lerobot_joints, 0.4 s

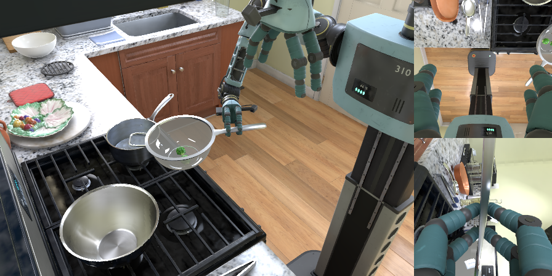R joints 50 98 -112 105 26 66 24, 319 -321 228, 54 84 -5, 7 2 100, 1, tips 19 -8 129, 19 9 131, -19 5 130, -19 -10 131. L joints 142 -13 -133 34 -21 109 -51, 476 -16 603, 0 0 -100, 0 -100 0, 112, tips 19 66 131, 19 -66 131, -19 -66 131, -19 66 131. Torso joints 935. Camera 892 365 874, -45 -66 -61, -83 56 0
{"right_j1.pos": 49.9, "right_j2.pos": 98.3, "right_j3.pos": -112.0, "right_j4.pos": 104.5, "right_j5.pos": 26.3, "right_j6.pos": 66.3, "right_j7.pos": 24.1, "right_grip.pos": 1, "right_thumb_x.pos": 19.0, "right_thumb_y.pos": -7.9, "right_thumb_z.pos": 129.1, "right_index_x.pos": 18.6, "right_index_y.pos": 9.2, "right_index_z.pos": 130.9, "right_middle_x.pos": -18.6, "right_middle_y.pos": 5.3, "right_middle_z.pos": 129.7, "right_ring_x.pos": -18.6, "right_ring_y.pos": -10.2, "right_ring_z.pos": 131.3, "left_j1.pos": 141.6, "left_j2.pos": -13.0, "left_j3.pos": -132.6, "left_j4.pos": 34.3, "left_j5.pos": -20.9, "left_j6.pos": 108.6, "left_j7.pos": -51.4, "left_grip.pos": 100, "left_thumb_x.pos": 18.5, "left_thumb_y.pos": 66.1, "left_thumb_z.pos": 131.0, "left_index_x.pos": 18.6, "left_index_y.pos": -66.0, "left_index_z.pos": 131.1, "left_middle_x.pos": -18.6, "left_middle_y.pos": -66.0, "left_middle_z.pos": 131.1, "left_ring_x.pos": -18.6, "left_ring_y.pos": 66.1, "left_ring_z.pos": 131.0, "t1.pos": 934.5}

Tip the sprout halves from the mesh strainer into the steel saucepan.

{"right_j1.pos": 56.0, "right_j2.pos": 102.2, "right_j3.pos": -110.4, "right_j4.pos": 91.1, "right_j5.pos": 21.5, "right_j6.pos": 66.8, "right_j7.pos": 35.3, "right_grip.pos": 0, "right_thumb_x.pos": 18.8, "right_thumb_y.pos": 16.1, "right_thumb_z.pos": 115.1, "right_index_x.pos": 18.6, "right_index_y.pos": -30.4, "right_index_z.pos": 99.4, "right_middle_x.pos": -18.6, "right_middle_y.pos": -28.7, "right_middle_z.pos": 102.7, "right_ring_x.pos": -18.6, "right_ring_y.pos": 31.0, "right_ring_z.pos": 98.6, "left_j1.pos": 141.5, "left_j2.pos": -12.6, "left_j3.pos": -131.9, "left_j4.pos": 34.8, "left_j5.pos": -21.6, "left_j6.pos": 108.4, "left_j7.pos": -51.1, "left_grip.pos": 100, "left_thumb_x.pos": 18.5, "left_thumb_y.pos": 66.1, "left_thumb_z.pos": 131.0, "left_index_x.pos": 18.6, "left_index_y.pos": -66.0, "left_index_z.pos": 131.1, "left_middle_x.pos": -18.6, "left_middle_y.pos": -66.0, "left_middle_z.pos": 131.1, "left_ring_x.pos": -18.6, "left_ring_y.pos": 66.1, "left_ring_z.pos": 131.0, "t1.pos": 935.1}
